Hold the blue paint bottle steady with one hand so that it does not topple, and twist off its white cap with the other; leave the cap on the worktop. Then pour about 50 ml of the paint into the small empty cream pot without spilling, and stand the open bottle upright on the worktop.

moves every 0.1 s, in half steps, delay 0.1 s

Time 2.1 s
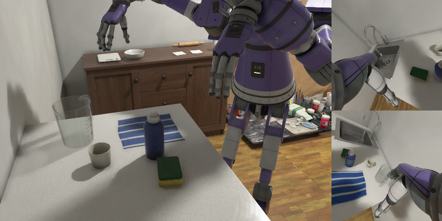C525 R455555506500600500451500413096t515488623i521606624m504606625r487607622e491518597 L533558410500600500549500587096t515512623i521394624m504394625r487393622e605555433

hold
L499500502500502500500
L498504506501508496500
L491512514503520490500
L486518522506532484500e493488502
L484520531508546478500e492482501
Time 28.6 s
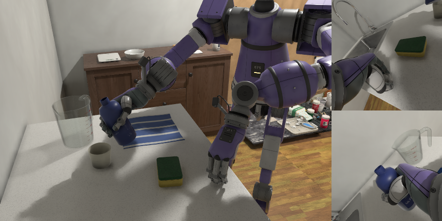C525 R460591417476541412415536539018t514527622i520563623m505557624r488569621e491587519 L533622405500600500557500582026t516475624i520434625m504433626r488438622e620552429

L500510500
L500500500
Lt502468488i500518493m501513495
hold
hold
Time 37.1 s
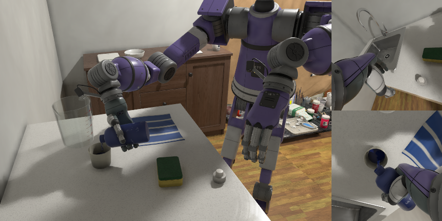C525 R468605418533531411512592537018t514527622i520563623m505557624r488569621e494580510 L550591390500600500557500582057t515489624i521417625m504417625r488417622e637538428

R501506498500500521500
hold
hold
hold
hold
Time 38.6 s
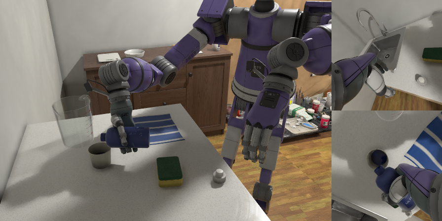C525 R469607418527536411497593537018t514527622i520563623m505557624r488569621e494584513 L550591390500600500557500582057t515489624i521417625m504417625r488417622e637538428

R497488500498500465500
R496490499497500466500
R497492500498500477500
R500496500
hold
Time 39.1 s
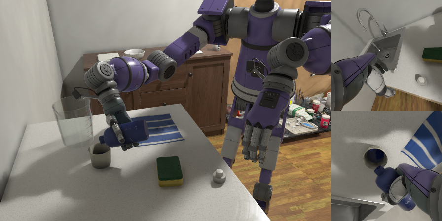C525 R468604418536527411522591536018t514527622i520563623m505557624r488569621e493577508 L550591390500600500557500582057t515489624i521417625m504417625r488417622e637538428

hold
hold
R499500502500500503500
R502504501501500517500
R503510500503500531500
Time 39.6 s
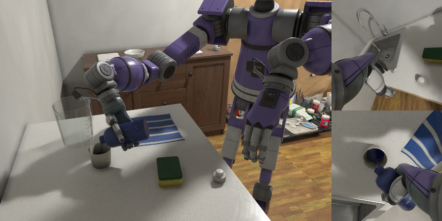C525 R468604418536527411522591536018t514527622i520563623m505557624r488569621e493578508 L550591390500600500557500582057t515489624i521417625m504417625r488417622e637538428

R503512500502500535500
R503508500501500533500
R503504500502500520500
hold
hold
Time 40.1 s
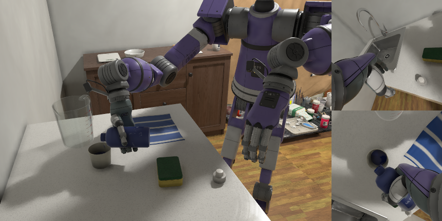C525 R469607418527536411497593537018t514527622i520563623m505557624r488569621e494584513 L550591390500600500557500582057t515489624i521417625m504417625r488417622e637538428

R500502500500500500500
hold
hold
hold
hold
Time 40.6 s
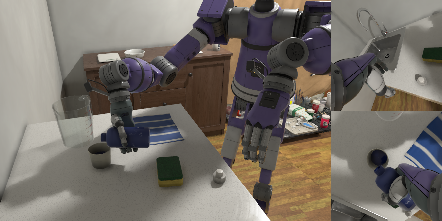C525 R469607418527537411497593537018t514527622i520563623m505557624r488569621e494584513 L550591390500600500557500582057t515489624i521417625m504417625r488417622e637538428

hold
hold
hold
hold
R500500500500500503500
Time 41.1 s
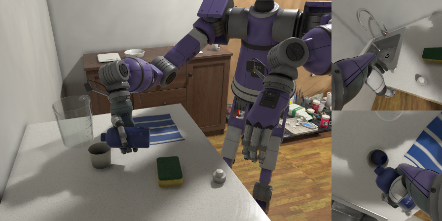C525 R469607418527537411497593537018t514527622i520563623m505557624r488569621e494584513 L550591390500600500557500582057t515489624i521417625m504417625r488417622e637538428

R500502500499500510500
R499504502500500518500e496508515
R497500500502502528500
R496494499502502535500
R497486497500500537500
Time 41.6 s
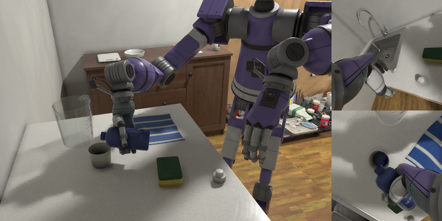C525 R468608418521540411484591538018t514527622i520563623m505557624r488569621e494586515 L550591390500600500557500582057t515489624i521417625m504417625r488417622e637538428

R497478495502498538500
R501474483500496537500
R507472470499494536500
R512474458496492536500
R511476452496492536500
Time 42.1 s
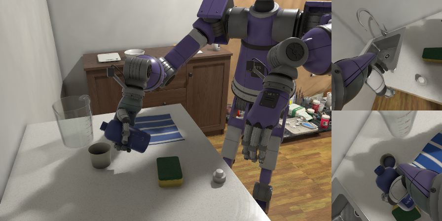C525 R467603415509545411455581537018t514527622i520563623m505557624r488569621e494586515 L550591390500600500557500582057t515489624i521417625m504417625r488417622e637538428

R514474449496492536500
R515474448496490536500
R517478446496490536500
R514484449496490536500
R514492449496488536500e514490478
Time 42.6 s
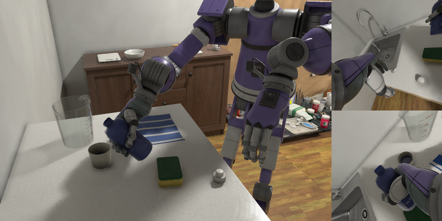C525 R471595400501543410425560528018t514527622i520563623m505557624r488569621e498583507 L550591390500600500557500582057t515489624i521417625m504417625r488417622e637538428

R513500453494490535500e514494480
R512512458494490535500e519502484
R511522462496490536500e520506486
R509538468496490536500e522512490
R508548472494490535500e526516491
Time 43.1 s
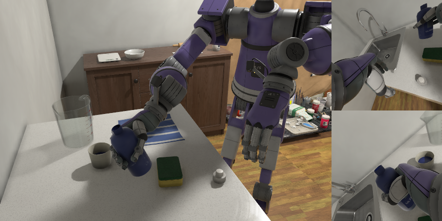C525 R475597387497539408406531516018t514527622i520563623m505557624r488569621e503582501 L550591390500600500557500582057t515489624i521417625m504417625r488417622e637538428

R507548477496490530500e526514491
R505540481495492525500e523510488
R503532487497496519500
R504520493500498513500
R501512496499498507500
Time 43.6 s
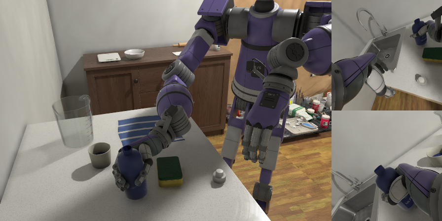C525 R476607381495534406400506508018t514527622i520563623m505557624r488569621e510585498 L550591390500600500557500582057t515489624i521417625m504417625r488417622e637538428

R500504500
hold
R499500502
hold
R501502498
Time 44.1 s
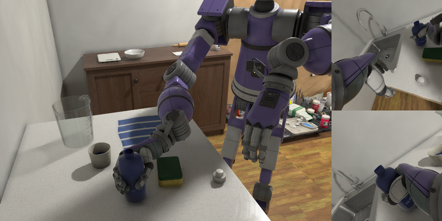C525 R476609381495533406400503507018t514527622i520563623m505557624r488569621e511585497 L550591390500600500557500582057t515489624i521417625m504417625r488417622e637538428

R500506500
R500508500
R499510502
R500510500
R500500500
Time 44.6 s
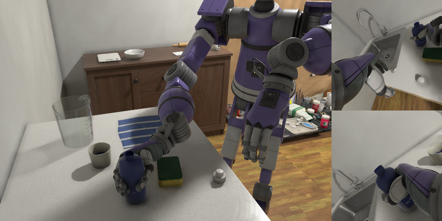C525 R477610380495533406400503507018t514527622i520563623m505557624r488569621e511585497 L550591390500600500557500582057t515489624i521417625m504417625r488417622e637538428

hold
hold
hold
hold
hold
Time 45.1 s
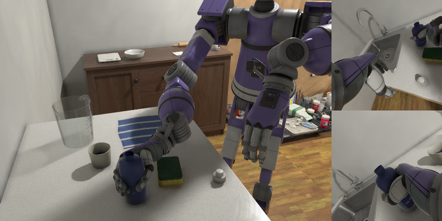C525 R477610380495533406400503507018t514527622i520563623m505557624r488569621e511585497 L550591390500600500557500582057t515489624i521417625m504417625r488417622e637538428

hold
Rt505535486m500490496
Rt502518495i500492498m500495498r500498500
Rt500499500i500501500m500499500r500501500
Rm500501500
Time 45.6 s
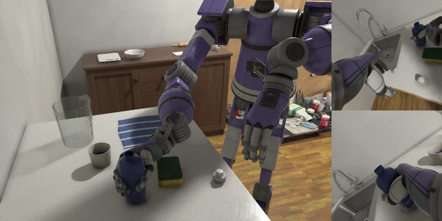C525 R477610380495533406400503507018t514527622i520563622m505557624r488569621e511585497 L550591390500600500557500582057t515489624i521417625m504417625r488417622e637538428

Rt500499500i500502500m500502500r500502500
Ri500502500m500502500r500502500
Rt500499500i500503501m500503500r500504500
Rt501491501i500512502m500516500r500509500
Rt501482502i501522502m500524500r500514500
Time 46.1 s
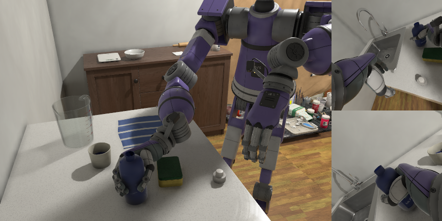C525 R477610380495533406400503507025t514523622i520567623m505560625r488572621e511585497 L550591390500600500557500582057t515489624i521417625m504417625r488417622e637538428

Rt501477501i501526501m500520501r500516500
Rt500480501i501522501m499522501r500518500
Rt500483500i501517500m499520500r500515500
Rt500487499i500511499m499521500r500517500
hold
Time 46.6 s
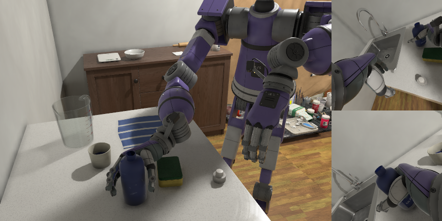C525 R477610380495533406400503507085t515496624i521600626m504593626r488595622e511585497 L550591390500600500557500582057t515489624i521417625m504417625r488417622e637538428

Ri500502499
hold
hold
R501498511
R501496527
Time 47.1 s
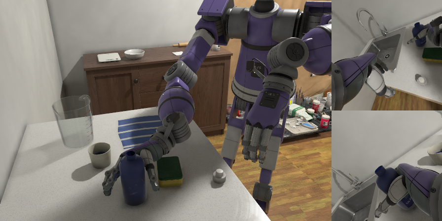C525 R477610380495533406400503507096t515488623i521602626m504606626r488607622e511585497 L550591390500600500557500582057t515489624i521417625m504417625r488417622e637538428

R503494547
R504490564e468544569
R505480572
R505468569
R504454561
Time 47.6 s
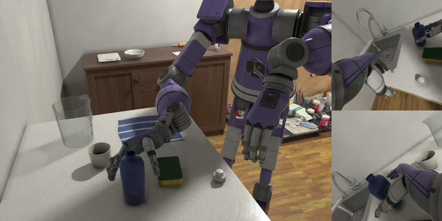C525 R477607394495533406400503507096t515488623i521601626m504606626r488607622e503594511 L550591390500600500557500582057t515489624i521417625m504417625r488417622e637538428

R503444547
R502444535
R502456523e479486516
R503472513
hold
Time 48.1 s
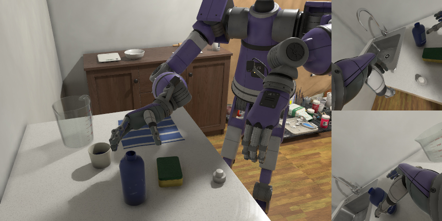C525 R478594406494533406400503507096t515488623i521601626m504606626r488607622e495594522 L550591390500600500557500582057t515489624i521417625m504417625r488417622e637538428

hold
hold
hold
R499500502
hold
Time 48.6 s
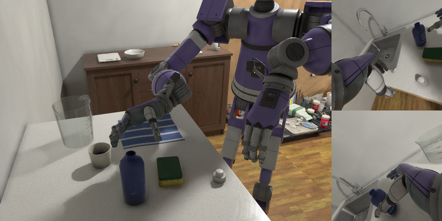C525 R478593407495533406400503507096t515488623i521601626m504606626r488607622e495593522 L550591390500600500557500582057t515489624i521417625m504417625r488417622e637538428

R500500500
hold
hold
hold
hold
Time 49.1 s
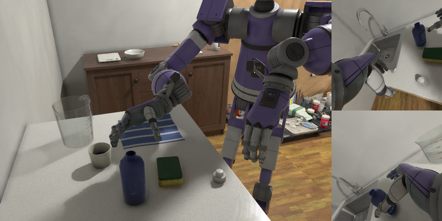C525 R478593407495533406400503507096t515488623i521601626m504606626r488607622e495593522 L550591390500600500557500582057t515489624i521417625m504417625r488417622e637538428

hold
hold
hold
hold
hold
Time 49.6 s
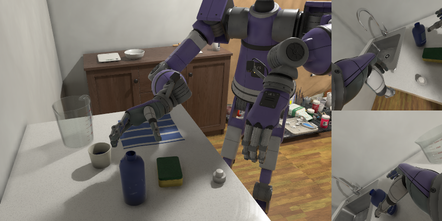C525 R478593407495533406400503507096t515488623i521601626m504606626r488607622e495593522 L550591390500600500557500582057t515489624i521417625m504417625r488417622e637538428

hold
hold
hold
hold
hold
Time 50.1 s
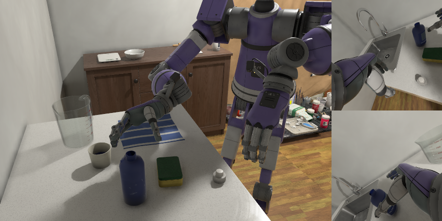C525 R478593407495533406400503507096t515488623i521601626m504606626r488607622e495593522 L550591390500600500557500582057t515489624i521417625m504417625r488417622e637538428

done
